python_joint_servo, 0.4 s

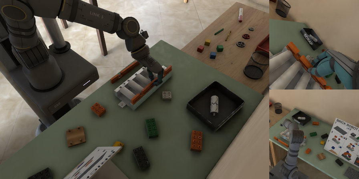R joints 8 21 54 111 -67 44 84, 452 247 59, 2 -3 -100, 100 3 2, 3, tips 13 32 104, 17 48 105, 3 48 105. Torso joints 424. Base. Camera 757 -143 658, -44 41 -80, 73 68 -5
arm.servo_j([0.137, 0.359, 0.944, 1.943, -1.162, 0.774, 1.458])
arm.gripper.move(0.003)
arm.move_thumb(0.013, 0.032, 0.104)
arm.move_index(0.017, 0.048, 0.105)
arm.move_middle(0.003, 0.048, 0.105)
torso.move(0.424)
base.move(0.000, 0.000, 0.000)

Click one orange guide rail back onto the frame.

arm.servo_j([0.116, 0.379, 0.922, 1.953, -1.200, 0.766, 1.496])
arm.gripper.move(0.000)
arm.move_thumb(0.017, 0.068, 0.082)
arm.move_index(0.016, 0.024, 0.092)
arm.move_middle(0.004, 0.034, 0.097)
